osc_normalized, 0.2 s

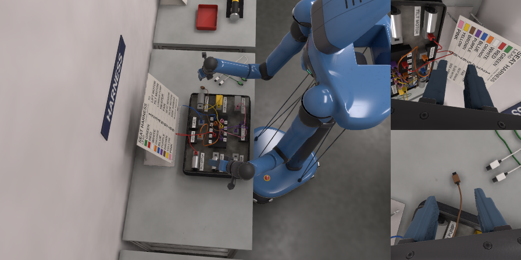R 530 -247 195, 14 -27 -95, -89 -45 -1, 54. L 477 342 352, 63 -38 -68, 75 8 65, 28. Base. Camera 481 885 1986, 5 -40 -91, -100 -2 -4

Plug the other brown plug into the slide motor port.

[0.000, 0.000, 0.000, 0.000, 0.000, 0.000, -0.14, 0.000, 0.000, 0.000, 0.000, 0.000, 0.000, 0.41, 0.004, -0.009, 0.000]
